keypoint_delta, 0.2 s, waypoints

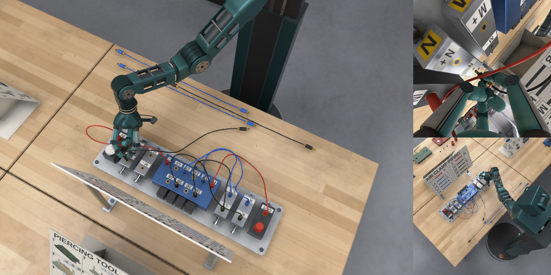R -252 1145 500, -8 61 -79, -10 -80 -60, 20, tips 0 29 104, 9 5 151, -14 8 154. Base. Camera 1233, 2 90 44, 100 -2 0

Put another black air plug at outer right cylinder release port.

R500506500499488491502512509t500500500i488494493m516491491 B500500500
